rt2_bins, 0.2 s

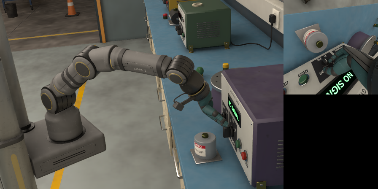R 367 -543 101, 30 -75 -59, 50 65 -57, 10, tips 13 23 104, 13 56 106, 5 37 62. Camera -303 -1249 657, 45 79 -42, 84 -53 -10

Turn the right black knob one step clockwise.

0 128 128 128 131 126 128 228 128 128 128 128 127 128 128 128 128
